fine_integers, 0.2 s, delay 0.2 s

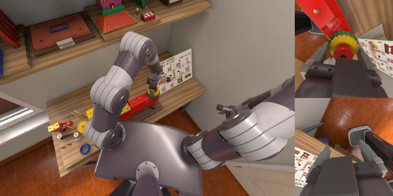R 258 -394 323, 0 -1 -100, -100 3 0, 94. L 434 38 272, 0 1 -100, 100 -8 0, 94. Base. Camera 5 9 973, 45 8 -89, 17 -99 0
25759,-39358,32263,21811,-22584,111,9400,43411,3838,27209,-23088,-21259,-64,9400,0,0,0

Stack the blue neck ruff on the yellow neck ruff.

25734,-39353,32273,21810,-22583,117,9400,42773,5635,32593,-23095,-21265,-72,8900,-16,-7,-2
